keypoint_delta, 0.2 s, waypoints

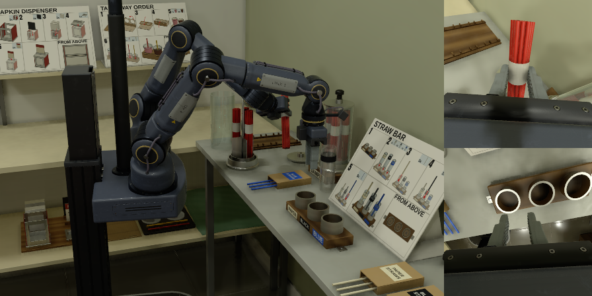R 262 620 1626, 0 100 0, 19 0 -98, 30. L 226 597 2071, 51 49 71, 86 -29 -42, 28. Base. Camera 799, 0 33 94, 100 0 0

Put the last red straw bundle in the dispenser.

R500499501499501499499501499 L448510416423471563465449533 B500500499
